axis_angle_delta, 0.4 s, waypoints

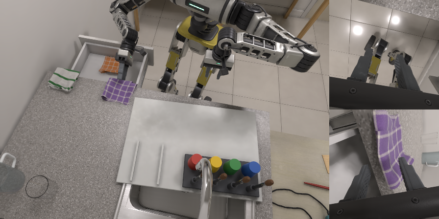R 504 -161 180, 85 31 -44, 41 15 90, 50. L 324 208 267, 0 0 -100, 33 -94 0, 39. Base. Camera 920 299 1011, -41 -22 -89, -52 85 3

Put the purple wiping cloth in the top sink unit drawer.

right position: 2.1 0.7 0.0; rotation: -0.81 0.20 -0.56 0.1; gripper: 3.5
left position: 0.0 0.0 0.0
base: 0.0 0.0 0.0
